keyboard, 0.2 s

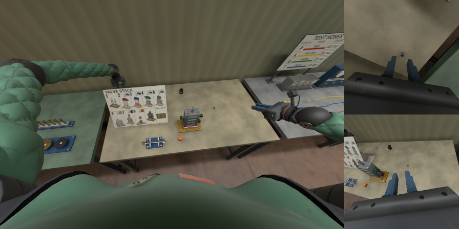R 456 490 387, -38 57 72, 88 0 47, 20. L -462 745 791, 0 100 0, -92 0 -39, 30. Base. Head 1 55. Camera 809, 0 82 57, 100 0 0

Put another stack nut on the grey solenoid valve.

L> a2 f15 s1
